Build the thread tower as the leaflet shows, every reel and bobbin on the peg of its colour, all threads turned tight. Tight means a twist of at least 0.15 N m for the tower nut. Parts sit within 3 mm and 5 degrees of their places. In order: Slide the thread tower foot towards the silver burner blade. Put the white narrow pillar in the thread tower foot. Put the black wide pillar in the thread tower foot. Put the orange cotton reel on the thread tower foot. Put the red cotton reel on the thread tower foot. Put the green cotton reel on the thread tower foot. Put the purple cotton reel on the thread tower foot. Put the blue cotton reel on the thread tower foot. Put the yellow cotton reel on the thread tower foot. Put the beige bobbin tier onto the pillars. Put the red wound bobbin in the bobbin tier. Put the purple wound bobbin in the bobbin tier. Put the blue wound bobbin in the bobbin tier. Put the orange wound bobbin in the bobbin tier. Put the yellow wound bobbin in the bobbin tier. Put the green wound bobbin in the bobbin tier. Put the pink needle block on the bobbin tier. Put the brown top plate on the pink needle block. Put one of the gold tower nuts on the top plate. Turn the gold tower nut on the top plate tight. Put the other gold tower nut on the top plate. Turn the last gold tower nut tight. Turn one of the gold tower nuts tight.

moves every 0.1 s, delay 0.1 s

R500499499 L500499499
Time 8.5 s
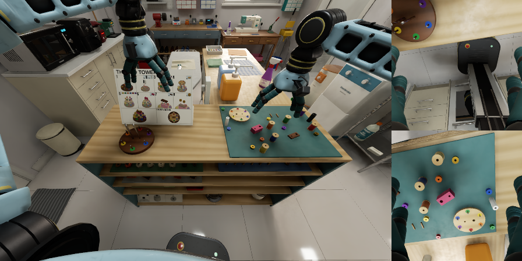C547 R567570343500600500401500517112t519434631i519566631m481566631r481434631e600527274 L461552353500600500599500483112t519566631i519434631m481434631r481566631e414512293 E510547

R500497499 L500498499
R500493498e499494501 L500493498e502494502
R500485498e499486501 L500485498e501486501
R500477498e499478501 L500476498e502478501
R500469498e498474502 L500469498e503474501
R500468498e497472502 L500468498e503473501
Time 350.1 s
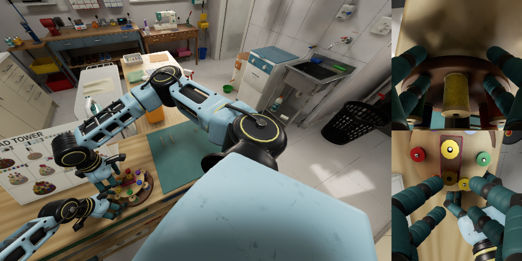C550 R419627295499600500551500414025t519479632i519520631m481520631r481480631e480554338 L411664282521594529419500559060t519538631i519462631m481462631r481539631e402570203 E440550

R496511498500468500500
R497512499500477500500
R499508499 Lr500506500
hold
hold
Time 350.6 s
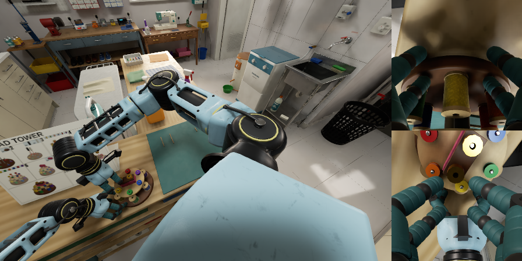C550 R418631294500600500581500442025t519479632i519520631m481520631r481480631e478556337 L411664282521594529419500559060t519538631i519462631m481462631r481538631e402570203 E440550

hold
R500506500 Lm500493501
R499511500e496502496
R499516500
R500516500
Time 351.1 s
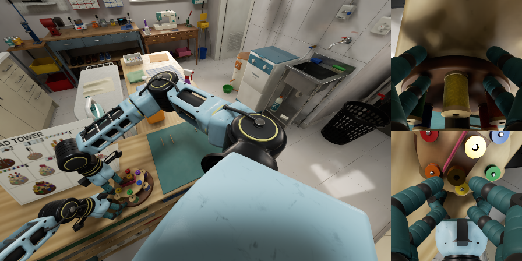C550 R417633294500600500582500442025t519479632i519520631m481520631r481480631e478557336 L411664282521594528419500559060t519538631i519462631m481462631r481539631e402570203 E440550

R501512500 Lr500506501
hold
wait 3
R500500500t500501500
R500500500500501500500 Lr500505500
hold
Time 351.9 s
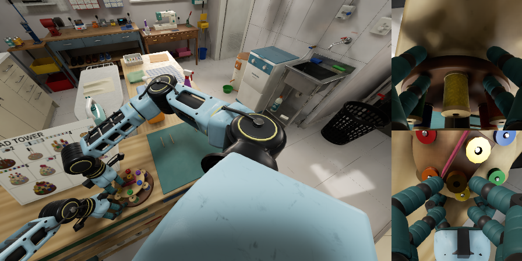C550 R417638295500600500582500442024t519479632i519520631m481520631r481480631e478559336 L411664282521594529419500559060t519538631i519462631m481462631r481538631e403570203 E440550

R500500500500502500500
hold
hold
hold
R500500500
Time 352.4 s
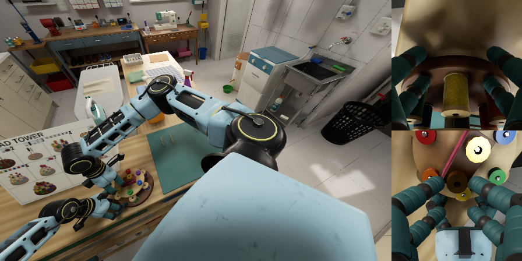C550 R417638295500600500581500441024t519480631i519520631m481520631r481480631e478559335 L411664282521594528419500559060t519538631i519462631m481462631r481538631e403570203 E440550

R500501501500501500500t500506500i500495500m500495500r500505500
Lm500494500
Rt500506500i500495500m500495500
Rt500501500i500500499m500495500r500505500
Rt500501499i500500499m500495500r500505500
Rm500495500r500505500
